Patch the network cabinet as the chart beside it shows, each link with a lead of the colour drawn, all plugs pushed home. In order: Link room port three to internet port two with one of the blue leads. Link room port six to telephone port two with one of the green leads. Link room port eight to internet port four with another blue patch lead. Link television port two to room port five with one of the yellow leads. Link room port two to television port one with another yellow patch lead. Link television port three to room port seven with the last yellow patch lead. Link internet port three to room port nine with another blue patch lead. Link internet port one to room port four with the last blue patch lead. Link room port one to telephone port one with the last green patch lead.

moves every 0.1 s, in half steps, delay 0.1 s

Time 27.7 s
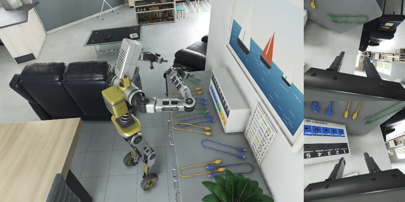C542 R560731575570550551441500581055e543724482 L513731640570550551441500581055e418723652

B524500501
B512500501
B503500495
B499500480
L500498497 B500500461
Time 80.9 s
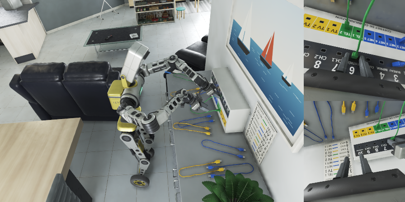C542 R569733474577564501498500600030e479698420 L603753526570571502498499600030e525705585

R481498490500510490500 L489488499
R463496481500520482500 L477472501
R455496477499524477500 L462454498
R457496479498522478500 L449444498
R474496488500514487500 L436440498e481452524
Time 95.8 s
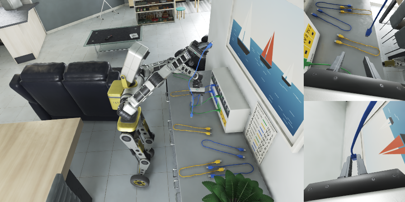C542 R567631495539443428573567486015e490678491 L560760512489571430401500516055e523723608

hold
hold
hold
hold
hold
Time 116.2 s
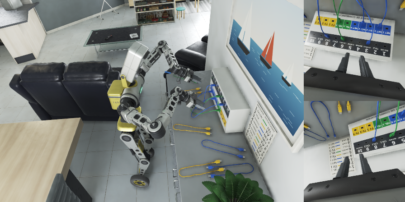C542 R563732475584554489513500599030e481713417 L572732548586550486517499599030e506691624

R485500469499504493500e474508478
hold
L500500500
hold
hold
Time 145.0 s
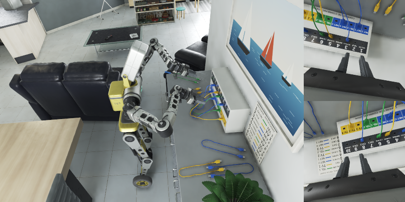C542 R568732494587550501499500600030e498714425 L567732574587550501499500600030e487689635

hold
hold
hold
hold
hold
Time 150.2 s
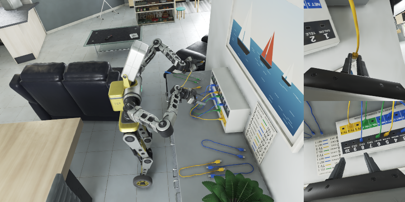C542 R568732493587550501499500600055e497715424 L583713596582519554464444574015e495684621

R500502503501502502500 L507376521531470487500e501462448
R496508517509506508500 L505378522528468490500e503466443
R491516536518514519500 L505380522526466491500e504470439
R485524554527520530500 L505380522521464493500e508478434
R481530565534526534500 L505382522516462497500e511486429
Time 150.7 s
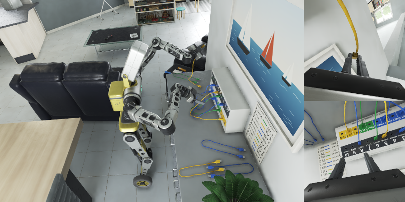C542 R566735499580560500509488599055e503714431 L584680602562496578440433544015e496675606

R479532566534526534500 L504392520511464501500
R481528565532524533500 L503400516508466501500
R483526561531522531500 L501416514506472501500e531524433
R483524555529522528500 L502432512503478500500e530532439
R483522555527520527500 L499446511501482502500e527534439
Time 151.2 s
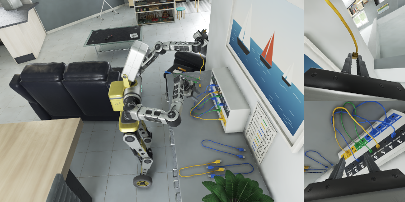C542 R561743516559581505538467587055e512716445 L585656606538491592432430521015e502679587

R481524562531522531500 L485458504
R480528571535526536500 L471468496500496500500
R478526577536528538500 L461470493
R477526579536528538500e513524544 L460474489
R477526576536528538500 L461474488
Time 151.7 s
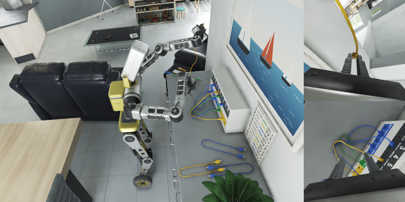C542 R556749535534592521568461562055e517722458 L578647605533491594431429518015e500676585

R479526575536528535500 L463474487
R480524576536526535500 L463472489
R480522579538526536500 L463472489
R480522579538528536500 L461474488
R481522578536528538500 L463474487
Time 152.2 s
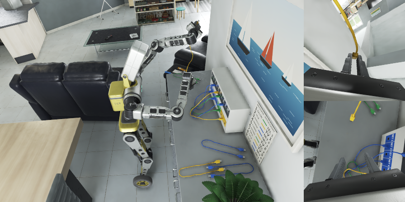C542 R550756556511588546592473530055e518733468 L568639602533491594431430518015e494669588

R481520578536528538500 L461474488
R483518576538528536500 L463474489
R485516567533524530500e491542520 L463474489
R488512551525518524500 L464474488
R493508529514510514500 L475482492
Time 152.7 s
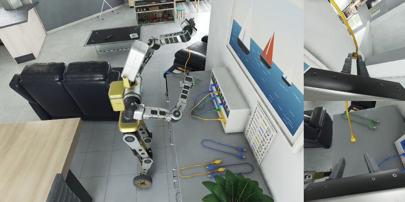C542 R546760574500572569600498503055e516745475 L558632599533491594431430518015e488665589

hold
hold
hold
hold
hold
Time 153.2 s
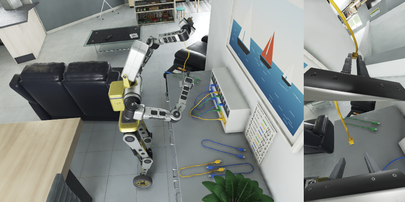C542 R546761575499571571600500501055e515746476 L557632598533491594431430518015e487664589

hold
hold
hold
hold
hold
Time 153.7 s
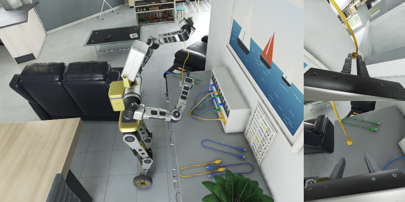C542 R546760575499571571600500501055e515746476 L557632598533491594431430518015e487664589

hold
hold
hold
hold
hold
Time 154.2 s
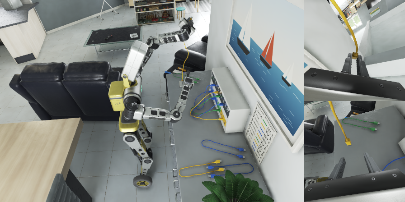C542 R546760575499571571600500501055e515746476 L557632598533491594431430518015e487664589

hold
hold
hold
hold
hold
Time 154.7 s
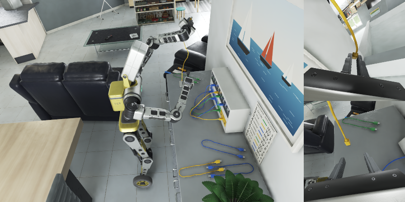C542 R546761575499571571600500501055e515746476 L557632598533491594431430518015e487664589

hold
hold
hold
hold
R486506530504504502485
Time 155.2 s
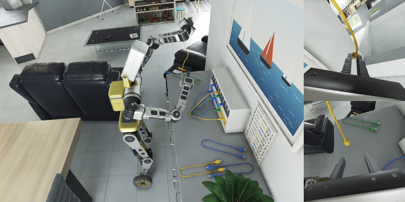C542 R546761575499571571600500501055e515746476 L557632598533491594431430518015e487664589

R475512557505508503500
R474512566505506503500
R485508554504504502500
R493504542
R499500530
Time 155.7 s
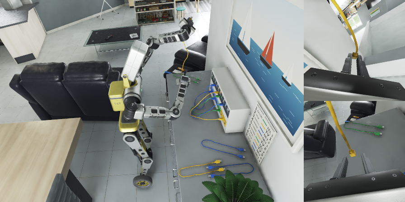C542 R541763589501568573600502497040e514748485 L557632598533491594431430518015e487664589

R501498517
hold
hold
R500500500500500500460
hold
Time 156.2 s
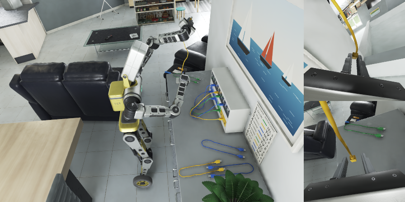C542 R541763591501568573600502497028e514747488 L557632598533491594431430518015e487664589

hold
hold
hold
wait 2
R505496478492492491500 L503526495493506501500
R510494453482482481500 L505556488483512504500e496498524
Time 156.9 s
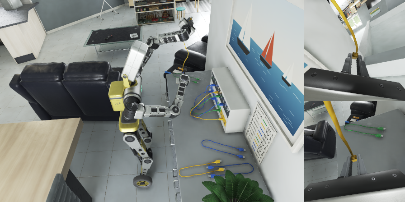C542 R541763591501568573600502497015e514746487 L557632598533492594431430518015e487664590

R515492430473474473500 L509584482474518506500e498502535
R516492416467468470500 L512600480469522507500e498504541
R521490410465466467500 L512610480467524507500e492502540
R523490408464464465500 L512610477467524507500e484496534
R521488410464464465500 L509610477465522508500e488500536
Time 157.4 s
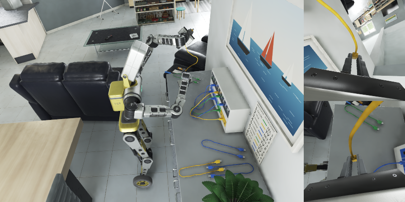C542 R546760571505585553594478527015e518736477 L560657593550516585441435547015e485664600

R521486410464466465500 L511610475465522508500e502512543
R524488410464466465500 L512610474465524508500e511524551
R525488412465464464500 L512610474467524507500e515532553
R525486412465464464500 L510608474467524507500e516536554
R524484410464466465500 L508606472467524507500e515540553
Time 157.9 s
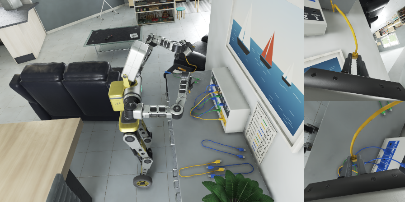C542 R552757546522594527569465564015e518726465 L562686586565543563458451576015e488671613

R525482412464466465500 L508606472467524507500e515544553
R525482412464466465500 L508606472467524507500e514548551
R525482412464466465500 L508606472467524507500e516558554
R527482413465466467500 L507606471468524508500
R528482415466466466500 L507604471467524507500
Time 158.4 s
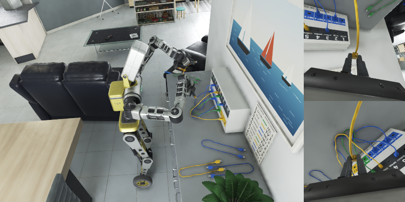C542 R558752523547588507533475591015e514719449 L564715579572562532480475595015e492684627

R531488418466466466500e468484433 L507600471467524507500
R538506424466468468500e469498440 L505584475471520506500
R550526435471474472500e473514452 L503566482480516504500
R554548458482482481500 L502538490488510502500
R553560479491490492500
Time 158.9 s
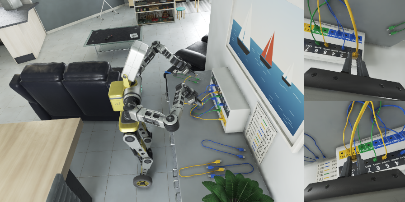C542 R569754503569573500502498600015e506721435 L566737573572570502498498600015e493697635

R550568492
R548566499
R545564504
R540560508
R537554511e511520522
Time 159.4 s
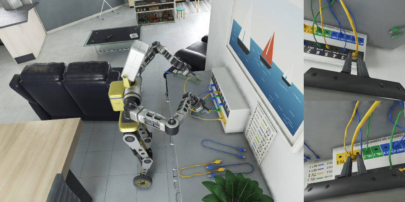C542 R582772502570572501499500600015e509730439 L566737573572570501499499600015e493697636

R536548512
R530538511
R522530508
R512518505
hold
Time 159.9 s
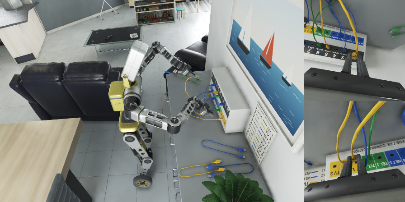C542 R590782504570572501499500600015e511734445 L566737573572570501499499600015e493697635

hold
hold
R515494496499500498500
R529492494
R533494496
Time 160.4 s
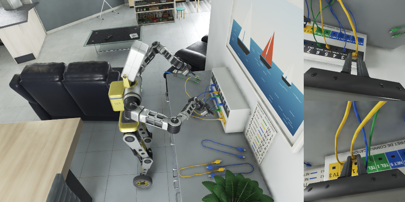C542 R592782504570571500499500600015e512734446 L566737573572570501499499600015e493697635

R527498498
R520498499
R514498501
R513500500
R513500500
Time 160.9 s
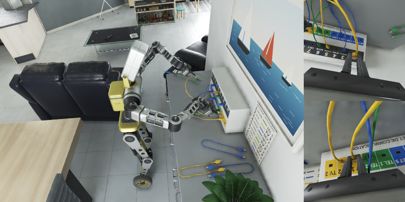C542 R598782504570571500499500600015e513734449 L566737573572570501499499600015e493697635

R513500500502500499500
R516498500
R520498499500500500500
R527498498
R530498499
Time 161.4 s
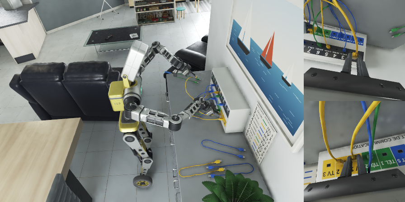C542 R601782504571571500499501600015e514734451 L565737573572570501499499600015e493697635

R533498499
R531498500
R530498499
hold
R527498498e505488509
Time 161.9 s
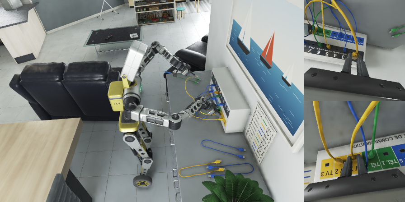C542 R602782504570571500499501600015e514735453 L565736572572570501499499600015e493697635

R517498499e501492502
R507498499e498496494
R502498499
R497498500
hold
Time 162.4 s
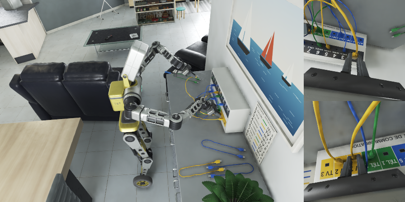C542 R602782504571570500499501600015e514733451 L566737573572570501499499600015e493697636

hold
R506498501500500500500
R510496502
R506496501499500498500
R503496500500500497515
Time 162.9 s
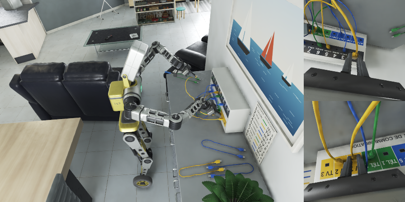C542 R602782504572570500499501600015e514734452 L566737572572570501499499600015e493697635

R500496500
hold
hold
R499498498
R492488499
R479474499 L504504499
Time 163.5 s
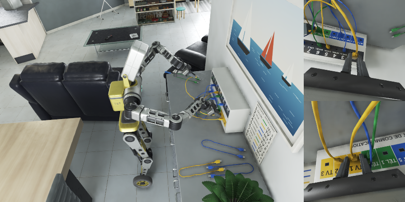C542 R602781504572569500499501600030e514733450 L566737573572570501499499600015e493697636

R469456500 L524526498
R460444499 L544550497
R453436500 L556552498
R448430499e489460471 L556540498e515512490
R445424499 L554532497e525512474
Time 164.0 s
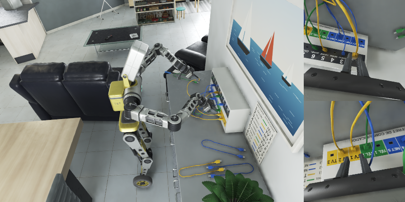C542 R592767504572569500499501600030e511726443 L575746572571570501499499600015e498701631

R445424499 L554530497
R448424499 L554532497
R445424499500500500500 L550530498
R445420499501500494500 L532518497500500500500
R445420499501500492500
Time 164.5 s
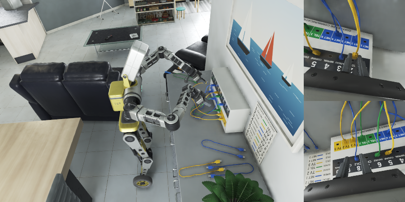C542 R577747503573568500499501600030e508717437 L589754571571570502499499600015e504706625

R453430500501500492500e486464486
R464446501499500493500
R482472500
hold
hold
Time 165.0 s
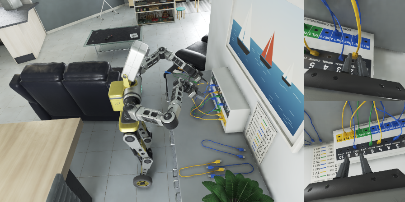C542 R568733503577564500499501600030e505711435 L590754571571570502499499600015e504706625

R500500500502500499500
hold
hold
L517496504498502501500
L532494510
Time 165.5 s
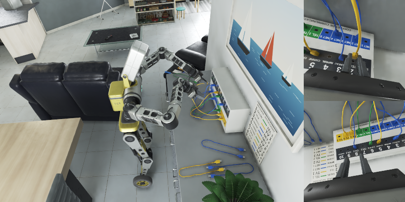C542 R568733503577563501499500600030e505711435 L591754571571570501499500600015e505706625

L535496508
L528500503
L521500501
L516500500
L513500500
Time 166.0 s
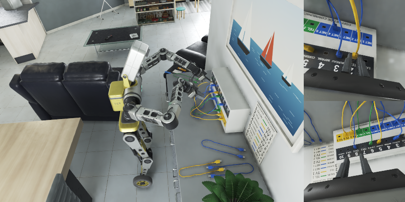C542 R568733503577564501499500600030e505711435 L598754573571571500500500600015e507708622

L513500500e504498492
L513500500e504498492
L514498501e505498491
L520500502
L527500501
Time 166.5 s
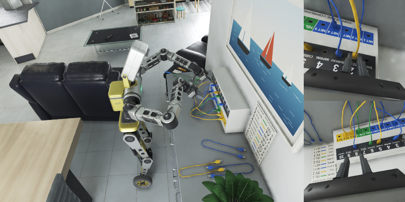C542 R568733503577563501499500600030e505711435 L601754573570571500500500600015e508708619

L528500500
L533500502
L530500501
L530500501
hold
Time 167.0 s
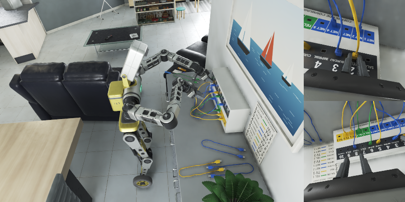C542 R567732504578563501499500600030e505711435 L602754572569572501499500600015e509708617

hold
L518500500
L508500501
L503500500
L498500501
L497500500
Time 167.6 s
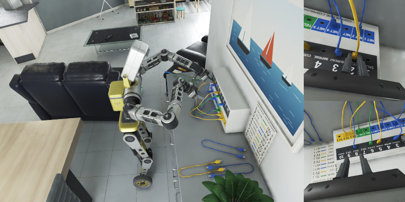C542 R568733503577563501499500600030e505711435 L602754572570571501500500600015e509708619

hold
hold
L506500501
L510500500
L507500499
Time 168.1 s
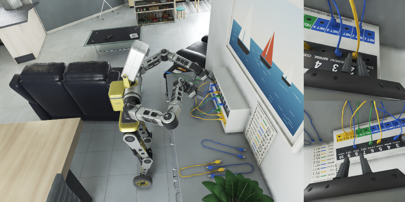C542 R568733503577563501499500600030e505711435 L602754572571571500500500600015e509708618

L503500500500500500515
hold
hold
hold
R499500493500500497500 L497498500
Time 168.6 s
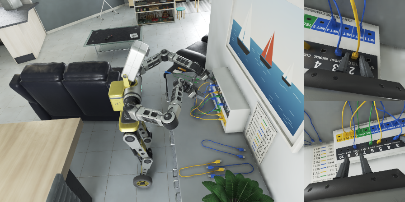C542 R568733503577564501499500600030e505711435 L603754572570571500500500600030e509708618

R501496457500500482500 L490488500
R500494425500500469500 L480476501e489480512
R497496440501500476500 L467462498e483472517
R498498478 L459452498
L450450502500500500500
